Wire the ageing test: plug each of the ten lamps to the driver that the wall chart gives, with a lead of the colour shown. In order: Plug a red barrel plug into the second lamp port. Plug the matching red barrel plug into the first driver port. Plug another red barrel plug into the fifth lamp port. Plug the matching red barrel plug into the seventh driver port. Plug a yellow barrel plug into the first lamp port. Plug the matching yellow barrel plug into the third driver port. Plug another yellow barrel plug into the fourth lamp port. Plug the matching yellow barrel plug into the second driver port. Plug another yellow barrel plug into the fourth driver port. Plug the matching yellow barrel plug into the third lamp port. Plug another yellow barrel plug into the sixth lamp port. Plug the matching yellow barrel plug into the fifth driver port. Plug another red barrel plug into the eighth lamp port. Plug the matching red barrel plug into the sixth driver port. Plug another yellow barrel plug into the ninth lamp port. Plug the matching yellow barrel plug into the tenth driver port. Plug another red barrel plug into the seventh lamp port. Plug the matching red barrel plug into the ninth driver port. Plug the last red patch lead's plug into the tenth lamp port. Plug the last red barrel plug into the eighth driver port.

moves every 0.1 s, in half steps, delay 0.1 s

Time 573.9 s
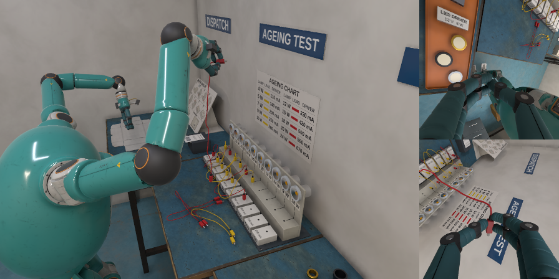C527 R506553476541542581492413549005t500490644i512512646m488512647e472581376 L394652587525586455541449424000t500505644i512497646m488497646e313592582

hold
hold
hold
hold
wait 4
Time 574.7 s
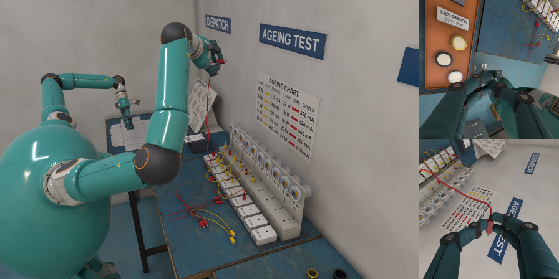C527 R506553476541542581492413549005t500490644i512512646m488512647e472581376 L394652587525586455541449424000t500505644i512497646m488497646e313592582

hold
hold
hold
hold
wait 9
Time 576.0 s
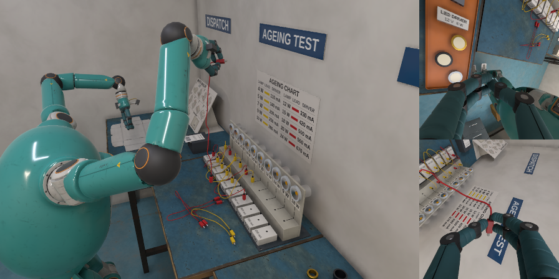C527 R506553476541542581492413549005t500490644i512512646m488512647e472581376 L394652587525586455541449424000t500505644i512497646m488497646e313592582

hold
hold
hold
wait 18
R495504495496496499500
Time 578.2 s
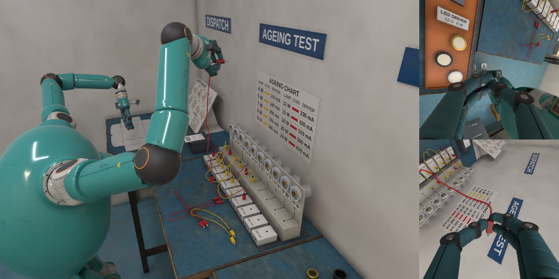C527 R506553476541542581492413549005t500490644i512512646m488512647e472581376 L394652587525586455541449424000t500505644i512497646m488497646e313592582

R488510490491490496500
R478520480486480493500
R470530473482472491500
R465534468480466490500
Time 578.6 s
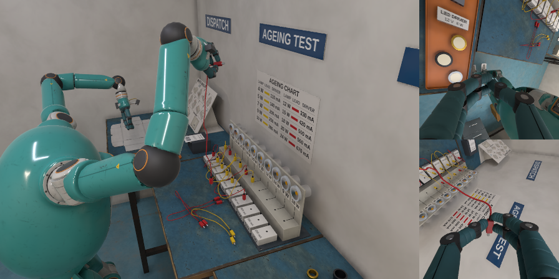C527 R503555473536546581485417554005t500490644i512512646m488512647e471582375 L394652587525586455541449424000t500505644i512497646m488497646e313592582

R463536467477464488500
R463536467479464488500
R463536469482464489500
R463536469482462489500
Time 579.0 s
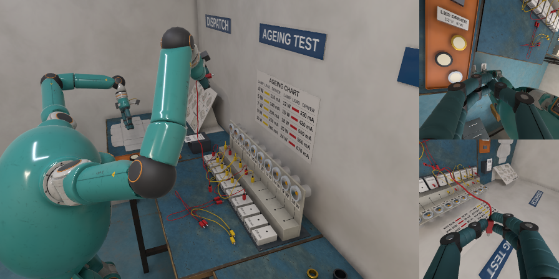C527 R495563466520556581464428559005t500490644i512512646m488512647e469585370 L394652587525586455541449424000t500505644i512497646m488497646e313592582

R463534469484460489500
R463534469486460491500
R463536469486460491500
R463538469488458490500e488506482
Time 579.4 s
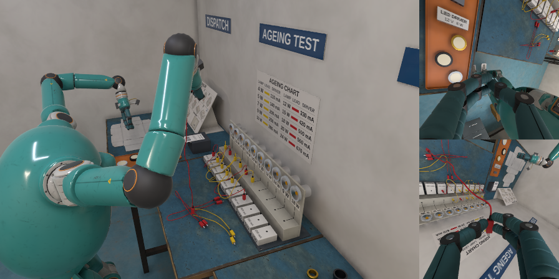C527 R486570459502564577442438553005t500490644i512512646m488512647e468587366 L394652587525586455541449424000t500505644i512497646m488497646e313592582

R464538471490460492500
R473540475493466493500
R482546481493472495500
R496552493496482499500
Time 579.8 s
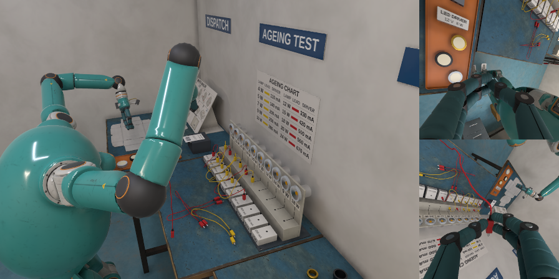C527 R479579453485569570425445538005t500490644i512512646m488512647e465589361 L394652587525586455541449424000t500505644i512497646m488497646e313592582

R509552502498492500500
R513540506
R513526506
R520534508500504502500
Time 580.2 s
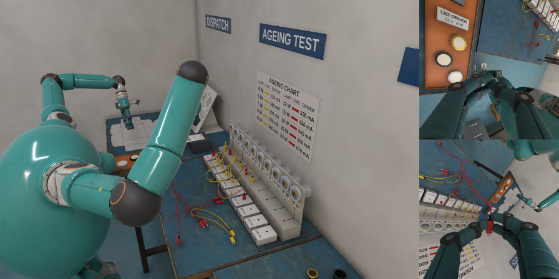C527 R479589452479571568422446532005t500490644i512512646m488512647e463591358 L394652587525586455541449424000t500505644i512497646m488497646e313592582

R529550515501512504500
R540564518502526510500
R549572523503538516500
R552574524507552523500
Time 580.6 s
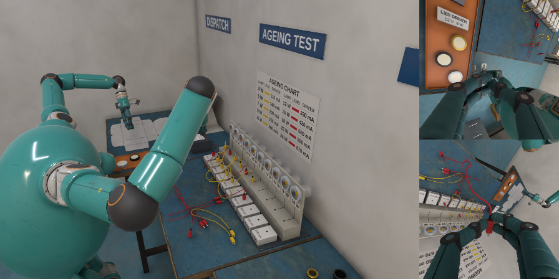C527 R485599455483570570427443539005t500490644i512512645m488512647e462593356 L394652587525586455541449424000t500505644i512497646m488497646e313592582

R552572524510564529500
R554568524512568530500
R554566526516566531500
R556564528521566535500
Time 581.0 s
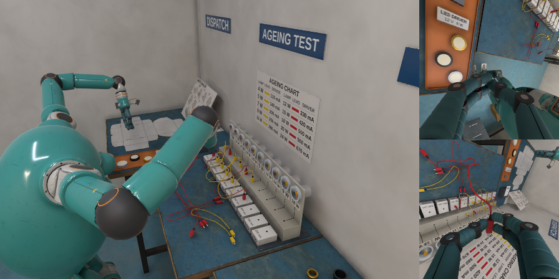C527 R497615460502564577462429560005t500490644i512512645m488512647e458593352 L394652587525586455541449424000t500505644i512497646m488497646e313592582

R556562526525564536500
R552556524525556532500
R547550523526548527500
R543544522525544526500
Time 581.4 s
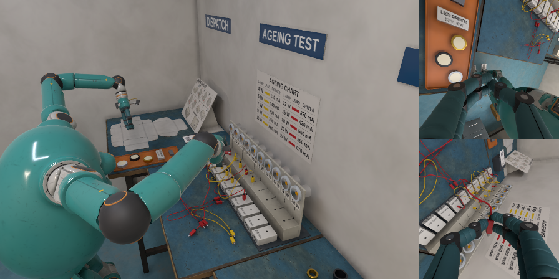C527 R508627465522555580504417556005t500490644i512512645m488512647e459596353 L394652587525586455541449424000t500505644i512497646m488497646e313592582

R538540519525538524500
R536536517525534522500
R534536516524532520500
R536538519527532521500
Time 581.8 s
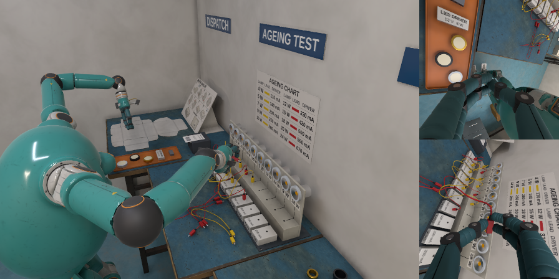C527 R518637470538545580536412532005t500490644i512512645m488512647e464601355 L394652587525586455541449424000t500505644i512497646m488497646e313592582

R541540520531534522500e530586517
R545544520536536526500e526616517
R551552520542540528500
R558556525551544529500
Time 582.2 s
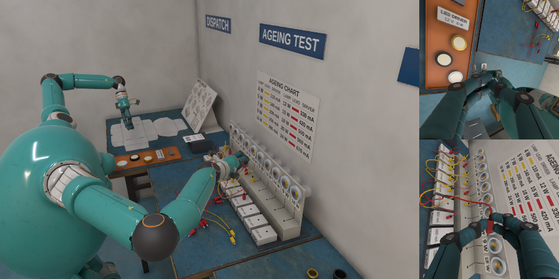C527 R526647475551536578556417502005t500490644i512512645m488513647e470618359 L394652587525586455541449425000t500505644i512497646m488497646e313592582

R560568525557542531500
R560568523561540531500
R553574520563538528500
R549578519560534525500
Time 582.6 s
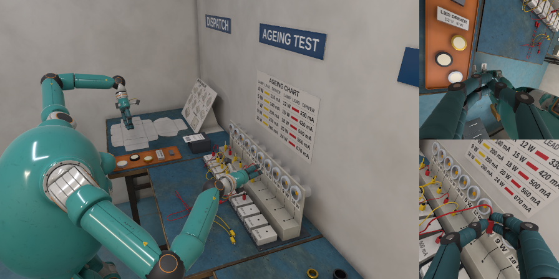C527 R538660480567519572566440454005t500490644i512512645m488513647e468657371 L394652587525586455541449424000t500505644i512497646m488497646e313592582

R542578518553528520500
R534574518544520514500e431594603
R523562514528512509500e450556577
R514548509515506505500e469532551
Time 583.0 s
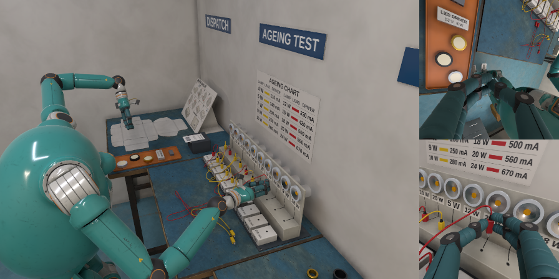C527 R548676484579505561560475424005t500490644i512512645m488513647e452686393 L394652587525586455541449424000t500505644i512497646m488497646e313592582

R507526507506504501500e483514530
R503518504502502500500e493506514
R503504504
hold
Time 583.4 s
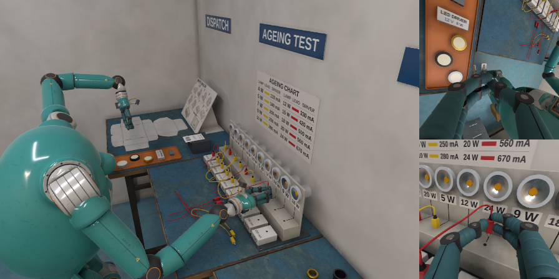C527 R549683485581503559558481421005t500490644i512512645m488513647e448690400 L394652587525586455541449424000t500505644i512497646m488497646e313592582

hold
hold
R498504500
R498510502
R499518504
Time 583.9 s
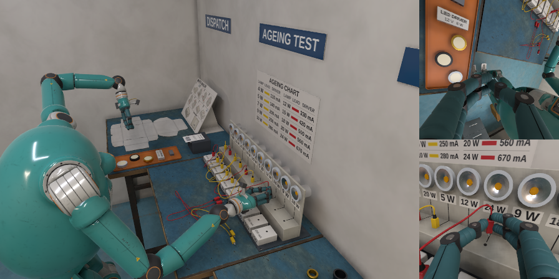C527 R550684485581502559558481421005t500490644i512512645m488513647e448690401 L394652587525586455541449424000t500505644i512497646m488497646e313592582

R499522504
R498524502
R500520500
R502514500
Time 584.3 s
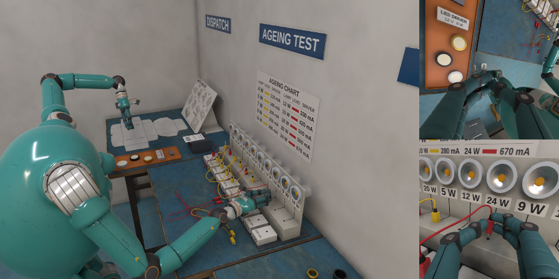C527 R549688486581502559558481421005t500490644i512512645m488513647e446691403 L394652587525586455541449424000t500505644i512497646m488497646e313592582

R500508500
hold
hold
hold
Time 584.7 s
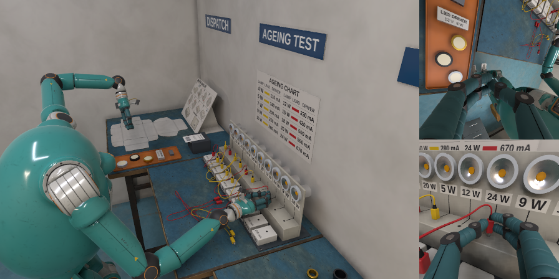C527 R549690486581502559558481421005t500490644i512512645m488513647e445692403 L394652587525586455541449424000t500505644i512497646m488497646e313592582

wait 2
Rt500510496i500493498m500489496
R498502498t500511495i500492497m500489495
R496504499m500488495
R496508499 L500500500
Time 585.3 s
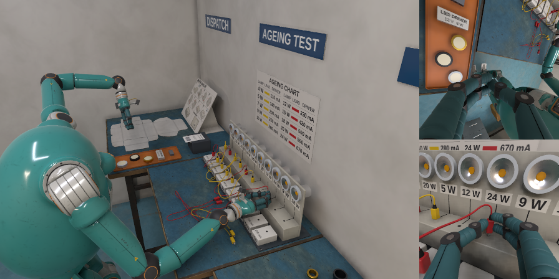C527 R549690486581502559558481421005t500490644i512511645m488513647e445692403 L394652587525586455541449424000t500505644i512497646m488497646e313592582

R498514498
R500518498
R500520498
R500522498
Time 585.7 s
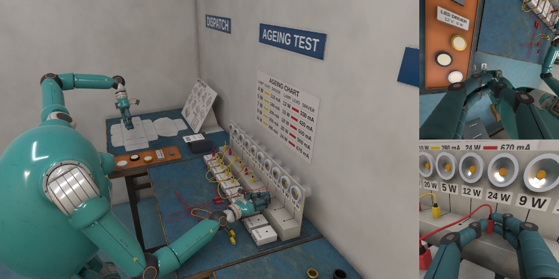C527 R549690486581501559558481421005t500490644i512511645m488513647e444692404 L394652587525586455541449424000t500505644i512497646m488497646e313592582

hold
hold
R500504500
R500498500
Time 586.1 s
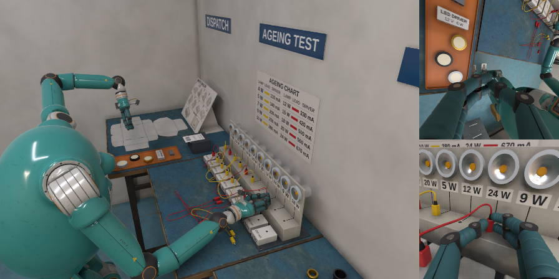C527 R549692486580501559558481421005t500490644i512511645m488513647e444692404 L394652587525586455541449425000t500505644i512497646m488497646e313592582

R500498500
hold
hold
hold
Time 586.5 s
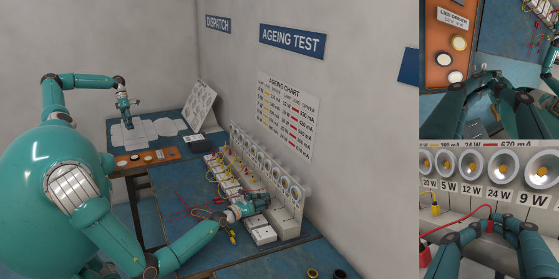C527 R549691486581502559558481421005t500490644i512511645m488513647e444692404 L394652587525586455541449424000t500505644i512497646m488497646e313592582

hold
Ri500493498m500489496
Rt500506497i500497499m500493497
R498498498t500496500i500504501m500501499
Rt500490501i500508501m500506499
Rt500489501i500509501m500507499
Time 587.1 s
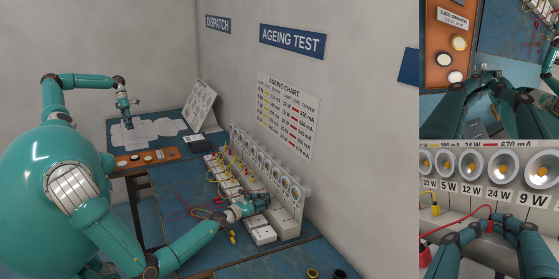C527 R549691486581502559558481421007t500489645i512512645m488513647e444692404 L394652587525586455541449424000t500505644i512497646m488497646e313592582

R500500500m500507500
Rt500496500m500503500
Rt500499500i500501500
hold
